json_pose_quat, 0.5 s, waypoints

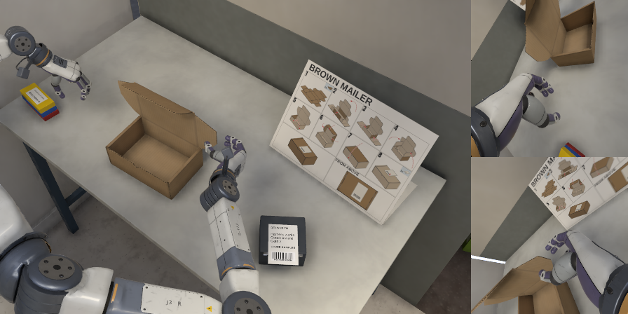R 635 -112 198, 33 92 -23, 87 -39 -32, 46, tips 15 16 124, 24 77 125, 6 78 125, -10 40 66, -21 39 59. L 539 389 144, -3 5 -100, -68 73 6, 46, tips 15 -16 125, 24 -77 125, 6 -77 125, -10 -41 67, -21 -39 59. Base. Camera -1 -675 1219, 48 38 -79, 63 -78 0
{"right": {"position": [0.635, -0.112, 0.198], "rotation": [0.436, -0.706, -0.339, -0.443], "gripper": 0.046, "thumb": [0.015, 0.016, 0.124], "index": [0.024, 0.077, 0.125], "middle": [0.006, 0.078, 0.125], "ring": [-0.010, 0.040, 0.066], "little": [-0.021, 0.039, 0.059]}, "left": {"position": [0.539, 0.389, 0.144], "rotation": [0.003, 0.366, -0.930, -0.029], "gripper": 0.046, "thumb": [0.015, -0.016, 0.125], "index": [0.024, -0.077, 0.125], "middle": [0.006, -0.077, 0.125], "ring": [-0.010, -0.041, 0.067], "little": [-0.021, -0.039, 0.059]}, "base": [0.000, 0.000, 0.000]}

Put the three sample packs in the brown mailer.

{"right": {"position": [0.643, -0.116, 0.194], "rotation": [0.471, -0.698, -0.318, -0.435], "thumb": [0.015, 0.015, 0.124], "middle": [0.006, 0.078, 0.126], "ring": [-0.010, 0.041, 0.066], "little": [-0.021, 0.039, 0.060]}, "left": {"position": [0.518, 0.549, 0.148], "rotation": [0.000, 0.621, -0.783, -0.006]}}
